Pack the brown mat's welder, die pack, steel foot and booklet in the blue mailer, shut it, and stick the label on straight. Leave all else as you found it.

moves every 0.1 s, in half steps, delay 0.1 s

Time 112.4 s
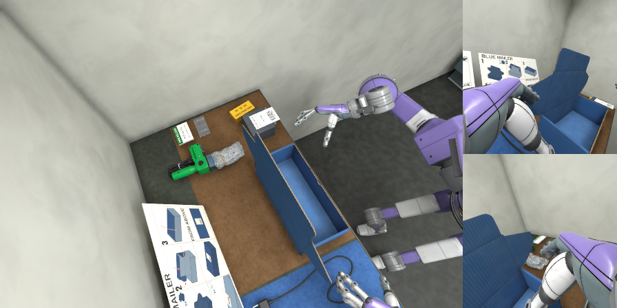C562 R546691365446566448427494568096t515488623i521606624m504606625r487607622e624709422 L566699255490564576597522494096t515512623i521394624m504394625r487393622e639731192

hold
R500498500 L500496500
R500490500e500492500 L500490500e504488498
R501480502e502482499 L500480500e507476497
R503468501e502472499 L502470499e507464497
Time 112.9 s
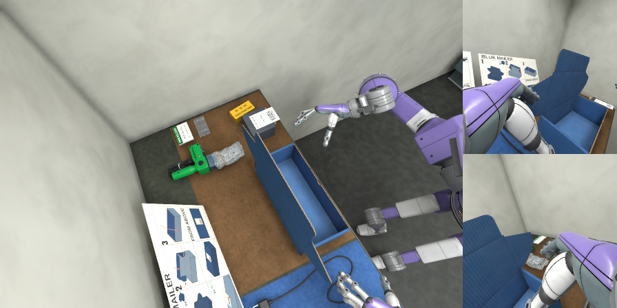C562 R546690365446566448427494568096t515488623i521606624m504606625r487607622e624708422 L566697255490564576597522494096t515512623i521394624m504394625r487393622e639730191

R502462499e499466498 L502462499e505458498
R500452500e497458497 L500452500e504452498
R500448500e494456496 L500448500e502448499
R500446500e494456496 L500446500e500448500
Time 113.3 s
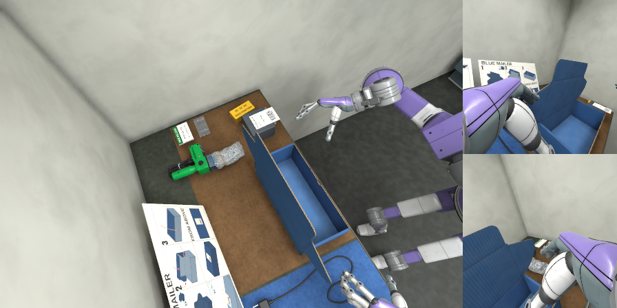C562 R547681365446566448427494568096t515488623i521606624m504606625r487607622e624701422 L567689255490564576597523494096t515512623i521394624m504394625r487393622e640721191

R500446500499500503500e496456495 L500446500e502448499
R500452500e498460496 L500454500501500502500e503452501
R500458500e496464495 L500458500e504456500
R500460500e496464495 L500460500e503458501
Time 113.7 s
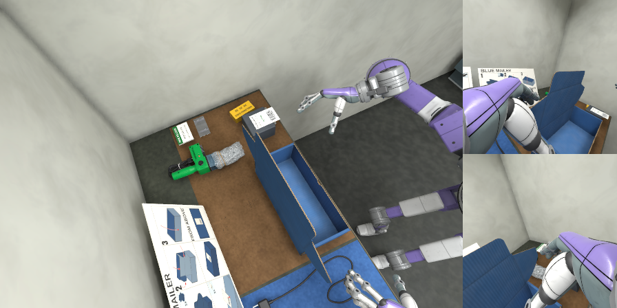C562 R547670365445565448427493568096t515488623i521606624m504606625r487607622e623692421 L567678255489564576597523494096t515512623i521394624m504394625r487393622e640710191

R500460500e496464495 L500458500e501458502
R500460500e498464496 L500460500e501458502
R500458500e498462496 L500460500e503458501
R500460500e498464496 L500460500e503458501
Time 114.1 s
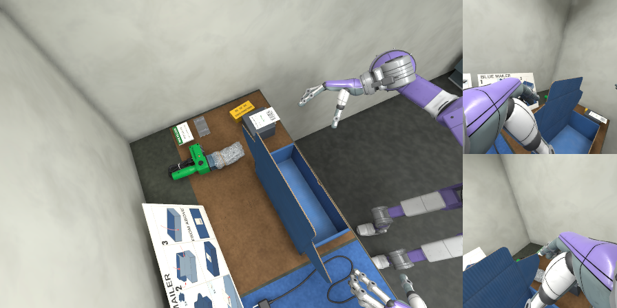C562 R547662365445565448427493568096t515488623i521606624m504606625r487607622e622685420 L567669255489564576597523494096t515512623i521394624m504394625r487393622e640701191

R500458500e498464495 L500458500498500501500e503456503
R502456499e498462495 L501456502e503454503
R502452499e498458495 L500452500e503452503
R500454500e498458496 L502452499e505452502
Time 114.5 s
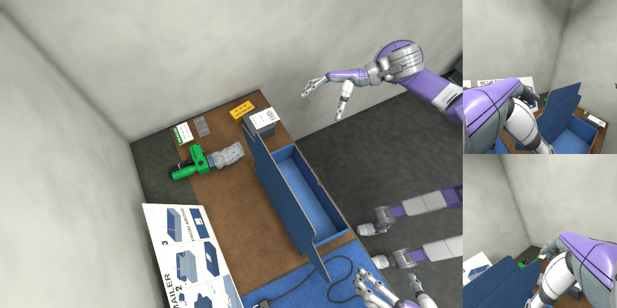C562 R547652365445565448427493568096t515488623i521606624m504606625r487607622e622677419 L567660255489564576597524494096t515512623i521394624m504394625r487393622e641692192

R500456500e503460497 L502456499e508454503
R500452500e502458495 L500452500e508450503
R502454499e505458496 L500456500e509452505
R503454501501500502500e506458495 L500454500501500502500e511450504
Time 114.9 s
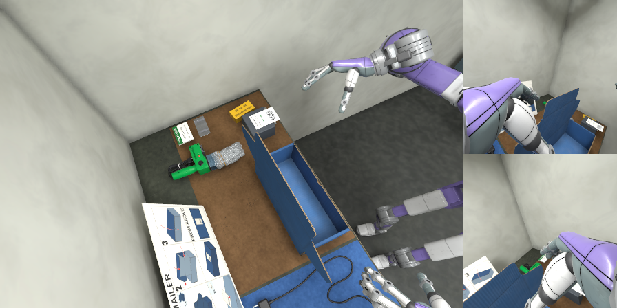C562 R547642365445565448427493568096t515488623i521606624m504606625r487607622e622668418 L567650255489564576597524494096t515512623i521394624m504394625r487393622e642682192

R500456500e506460495 L503454501e511450506
R500454500e505460491 L503454501e510450507
R500458500e505460491 L500458500e510452508
R500460500e507462490 L498462501e511450510
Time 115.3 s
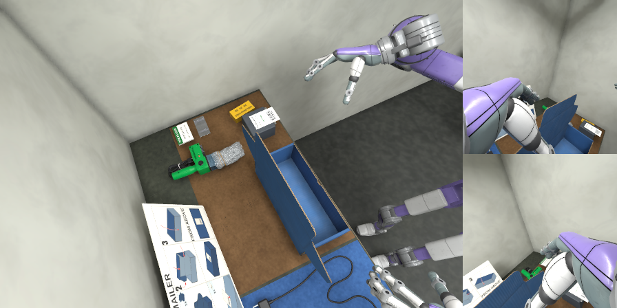C562 R547633365445565448427492568096t515488623i521606624m504606625r487607622e623660417 L567641255489564576597524494096t515512623i521394624m504394625r487393622e644672193

R498468501e510466489 L498468501499500498500e516454510
R498476501499500498500e515470489 L497474499e519458513
R497484499e510478489 L497484499e517468512
R495498498501500497500e502494490 L497498499501498497500e509486509
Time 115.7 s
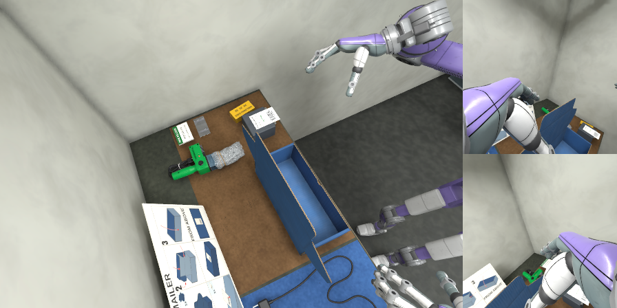C562 R547626366445565447427493568096t515488623i521606624m504606625r487607622e625652415 L567634255489564576597524494096t515512623i521394624m504394625r487393622e647662196

R495508498e494504492 L497510499
L497500499499500498500
R503494501
hold
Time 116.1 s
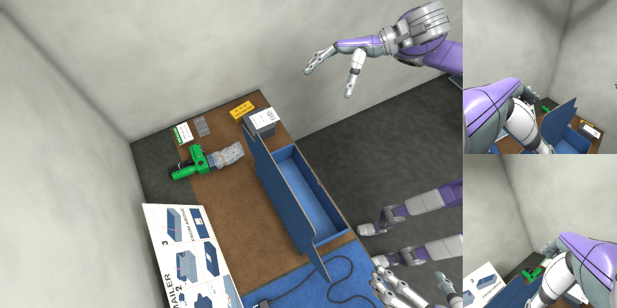C562 R546628365446566448427494568096t515488623i521606624m504606625r487607622e625652413 L566635255490564576597522494096t515512623i521394624m504394625r487393622e648661197

hold
B500499501
R500498500 B502497503
B504493506
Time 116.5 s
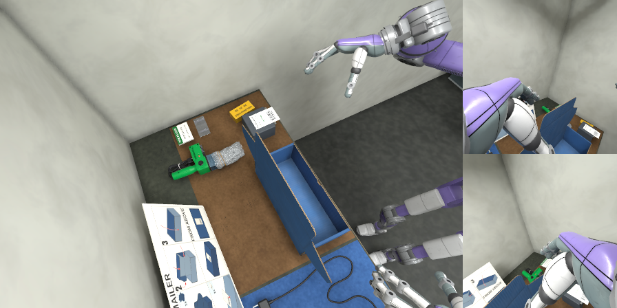C562 R546627365446566448427493568096t515488623i521606624m504606625r487607622e625652413 L566635254490564576597522494096t515512623i521394624m504394625r487393622e647660197

B507489509
L499500503 B509485512
B511482516
B513478519
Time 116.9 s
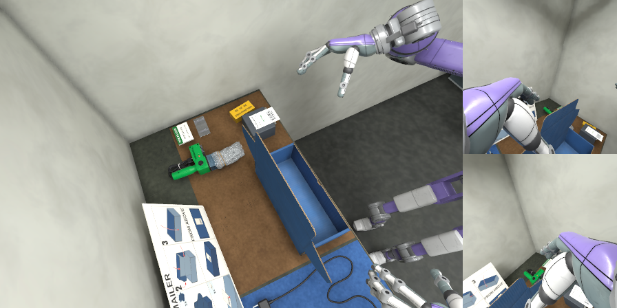C562 R541627366447566446425493566096t515488623i521606624m504606625r487607622e620652415 L564635256488564576597522497096t515512623i521394624m504394625r487393622e647660200

B515475522
B517472524
B518470526
B520468528
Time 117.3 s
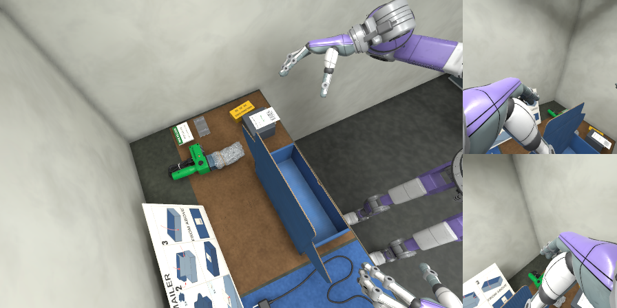C562 R529627366451566443421493560096t515488623i521606624m504606625r487607622e605652420 L560635257483564575597522504096t515512623i521394624m504394625r487393622e646660207

B522465531
B523463532
B523462534
B524461535
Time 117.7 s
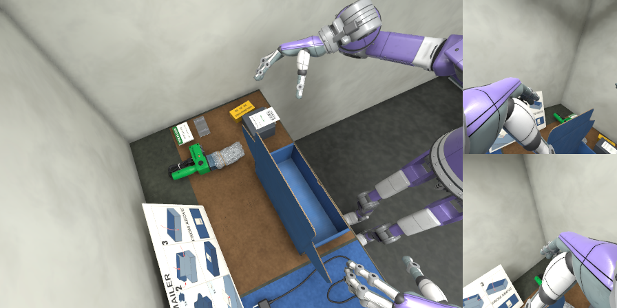C562 R513627364456566439416493553096t515488623i521606624m504606625r487607622e585652425 L553635259476564573597522512096t515512623i521394624m504394625r487393622e644660216

B525460535
B525460534
B524461534
B524461534
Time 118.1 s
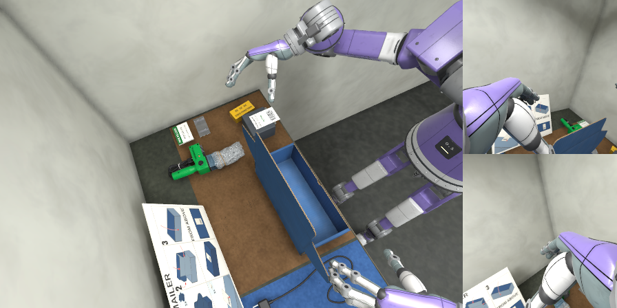C562 R495627362463566435411493544096t515488623i521606624m504606625r487607622e561652429 L545635261469564570595522522096t515512623i521394624m504394625r487393622e640660227

B524462534
B523463533
B521465531
B521466530
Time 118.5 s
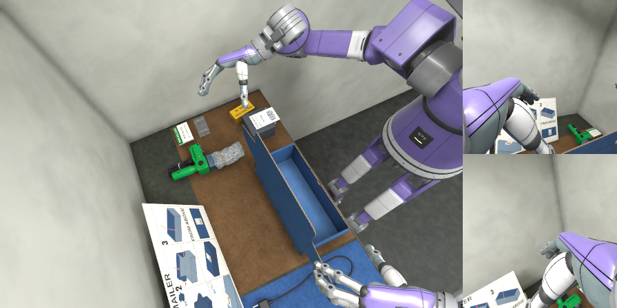C562 R478627357469566431407493536096t515488623i521606624m504606625r487607622e537652431 L538635262462564567593522531096t515512623i521394624m504394625r487393622e636660237

B519469527
B517472524
B515475522
B514478520
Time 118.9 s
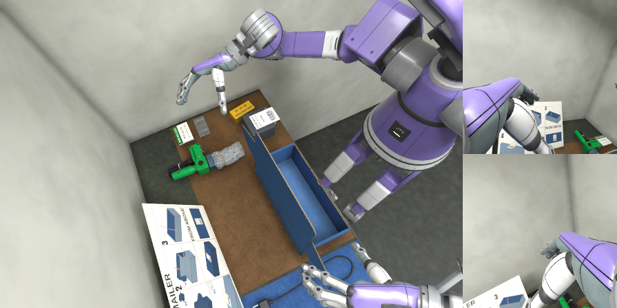C562 R465627352474566429404493528096t515488623i521606624m504606625r487607622e517652430 L532635262457564564590522538096t515512623i521394624m504394625r487393622e631660245

B512481516
B509484513
B506488510
B504492507
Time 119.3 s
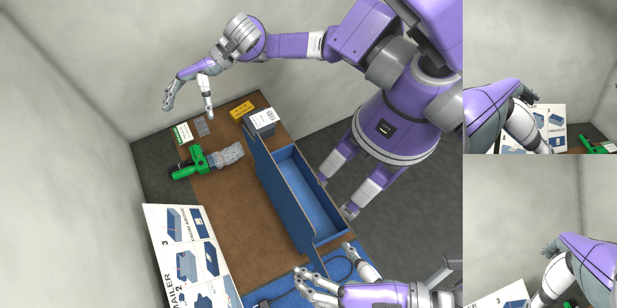C562 R457627349478566428403493524096t515488623i521606624m504606625r487607622e505652429 L528635261455564562588522542096t515512623i521394624m504394625r487393622e628660250

hold
hold
hold
hold
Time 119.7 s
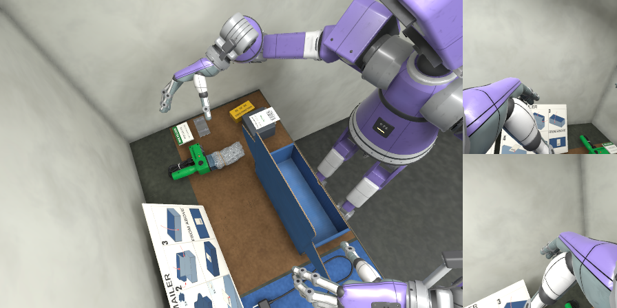C562 R457627348478566428403493523096t515488623i521606624m504606625r487607622e502652429 L528635261454564561588522543096t515512623i521394624m504394625r487393622e627660251

hold
hold
hold
hold
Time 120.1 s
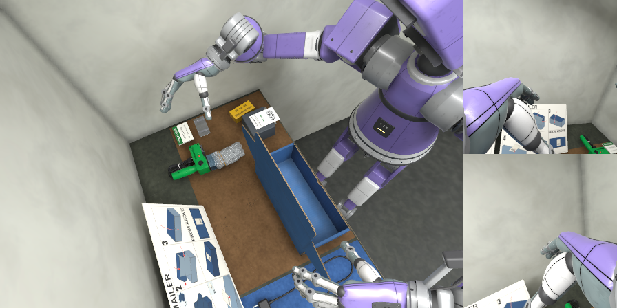C562 R457627348478566428403493523096t515488623i521606624m504606625r487607622e502652429 L528635261454564561588522543096t515512623i521394624m504394625r487393622e627660251

R498514505503488503500t500504501i500497501m500496500r500496500
R496530511506474504500t500509501i500491501m500491500r500491500
R494550516510460508500t500505501i500496501m500497500r500495500
R494562520513452514500t500514503i500492502m500495501r500494500
R495568522515448519500t500503500i500497500m500496500
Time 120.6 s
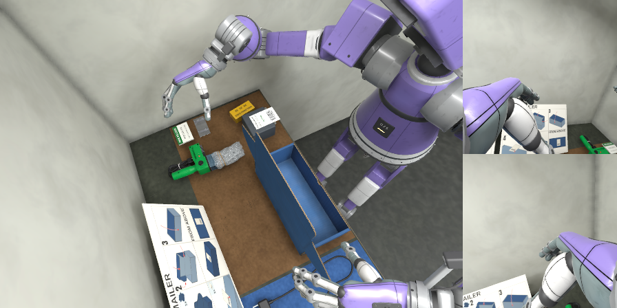C562 R456633350488568428401489506089t515495624i521599626m504600625r488600622e506654436 L528635261454564561588522543096t515512623i521394624m504394625r487393622e627660251

R495570522515446524500t500508501i500496501m500497500
R495574522518448529500t500517500i500492501m500496500e534536522
R496574521519450533500t500497499i500500499m500499500e529538511
R498578521520452535500t500501500i500500499m500498500
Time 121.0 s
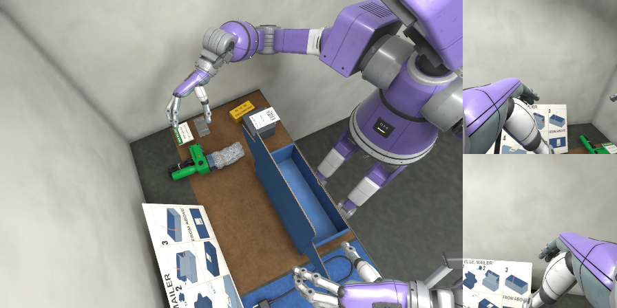C562 R456648355502576435409475468073t515506626i521593627m504596626r488596622e515659445 L528635261454564561588522543096t515512623i521394624m504394625r487393622e627660251

R499580522522452538500t500489498i500505498m500500499
R500590524523454540500
R500594524521456541500t500494499m500501500
R501606526521458541500
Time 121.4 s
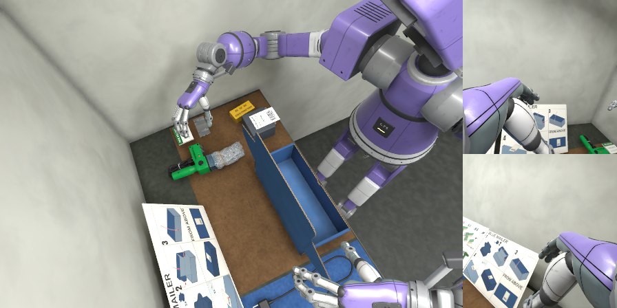C562 R455665360501585447434460436079t515501625i521595625m504595625r488596622e520667446 L528635261454564561588522543096t515512623i521394624m504394625r487393622e627660251

R503612525521458541500
R503616527522458543500
R503616527522458543500
R503616527521456541500
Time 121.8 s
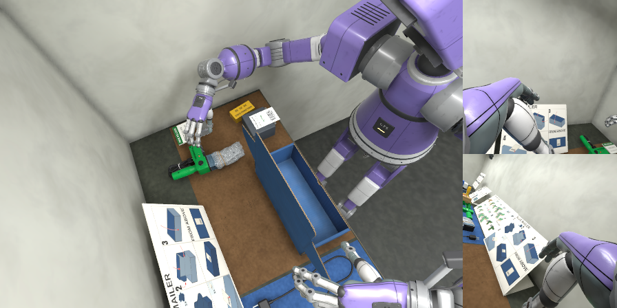C562 R455688366489590457469456416082t515498624i521595625m504596625r488596622e526675444 L528635261454564561588522543096t515512623i521394624m504394625r487393622e627660251

R500608524520454539500
R498598521521452537500
R497596519522450534500
R497594512518454531500
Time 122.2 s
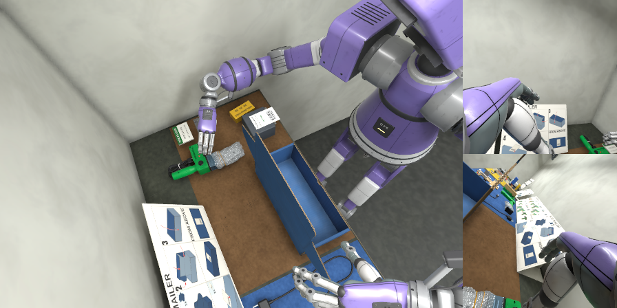C562 R455711371476590464511466407082t515498624i521595625m504596625r488596622e527680440 L528635261454564561588522543096t515512623i521394624m504394625r487393622e627660251

R495594509516460526500
R495578502513474518500
R493552499507488510500
R495530498
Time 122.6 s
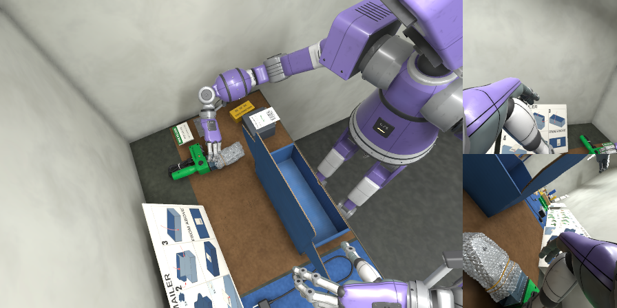C562 R454729373469589466541480411082t515498624i521595625m504596625r488596622e524682433 L528635261454564561588522543096t515512623i521394624m504394625r487393622e627660251

hold
R500500500
hold
R500502500500498500500
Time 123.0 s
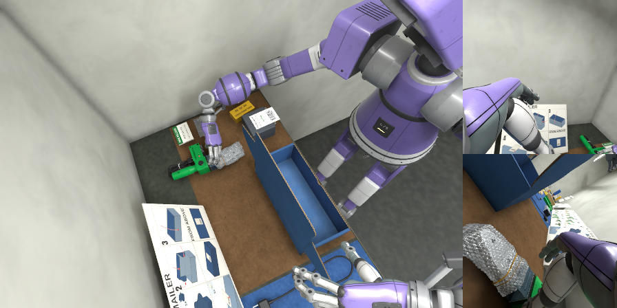C562 R453733373468589467543482412082t515498624i521595625m504596625r488596622e523683431 L528635261454564561588522543096t515512623i521394624m504394625r487393622e627660251

R497518497
R496534495500498500500
R495544494502498499500
R493544494
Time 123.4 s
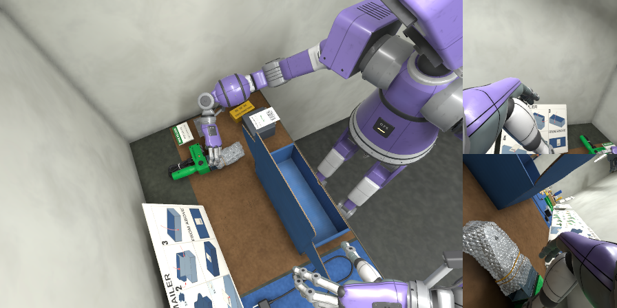C562 R453737372469589466544482412082t515498624i521595625m504596625r488596622e522684428 L528635261454564561588522543096t515512623i521394624m504394625r487393622e627660251

R493540494
R494532496
R496524495
R498520496
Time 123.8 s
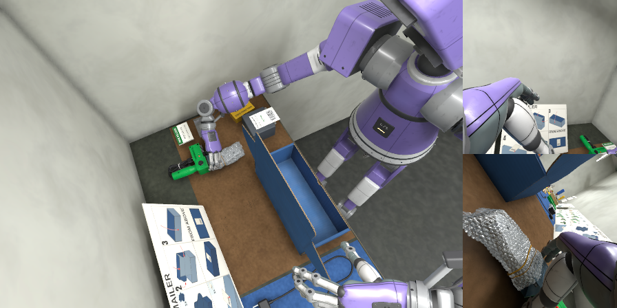C562 R452745371469589466545482412083t515498624i521596625m504596625r488596622e520685422 L528635261454564561588522543096t515512623i521394624m504394625r487393622e627660251

R499512498
hold
R500500500500498500500
hold
